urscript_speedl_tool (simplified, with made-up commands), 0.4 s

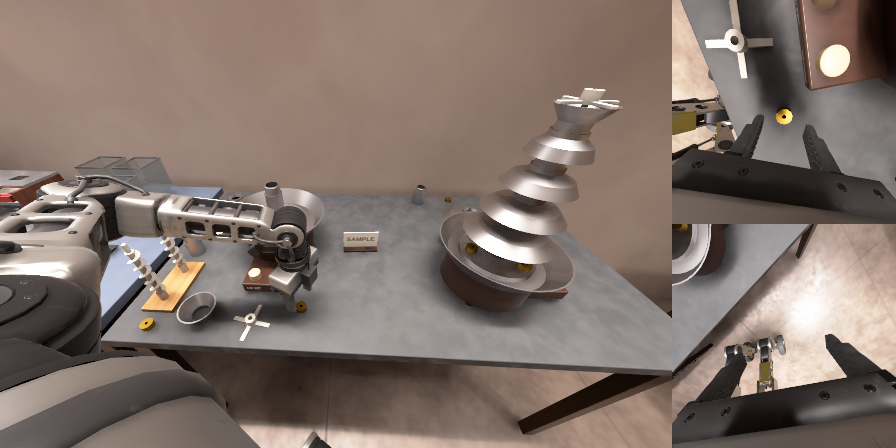R 445 212 49, 0 100 0, 85 0 -52, 110. L -86 461 315, -1 100 0, 46 0 89, 55. Base. Head 31 38. Camera 519, 0 61 79, 100 0 0

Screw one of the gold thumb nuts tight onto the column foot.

right: speedl(in_tool([0.000, 0.000, 0.000, 0.00, 0.00, 0.00]), a=5)
right: rq_move(0)
left: speedl(in_tool([-0.001, 0.000, 0.019, 0.02, -0.01, -0.02]), a=5)
left: rq_move(127)
set_base([0.000, 0.000, 0.000])
set_head([0.00, 0.00])
